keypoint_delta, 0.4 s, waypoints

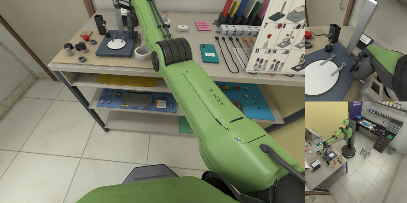R -110 312 655, -16 99 5, -20 -9 98, 18, tips 14 31 124, 23 64 125, 7 63 126, -10 44 56. Base. Camera 366, 0 82 58, 100 0 0

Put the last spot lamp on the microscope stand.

R500506500497498514503501486t501513496i499493498m500494498r500499500 B500500500
